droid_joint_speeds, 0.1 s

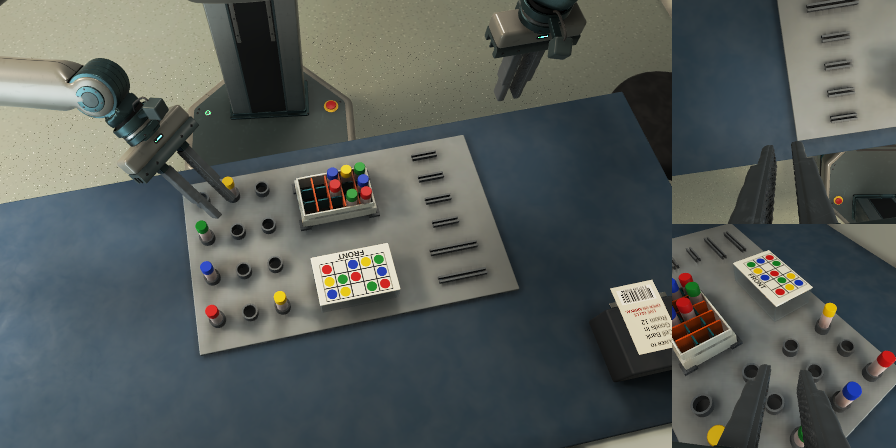R joints 93 41 -93 124 -116 50 40, 600 -21 927, 42 57 -71, 80 -60 0, 28. L joints 130 76 -110 113 106 -104 45, 461 479 1012, 0 0 -100, 14 -99 0, 17. Torso joints 594. Base. Camera 1053 152 1791, -42 2 -91, 6 100 0

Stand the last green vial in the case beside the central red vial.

[-0.14, 0.14, -0.03, -0.06, -0.02, -0.13, -0.21, 0.78, 0.01, 0.00, -0.02, 0.00, 0.00, 0.01, -0.01, 0.87, 0.002, 0.000, 0.000, 0.00]
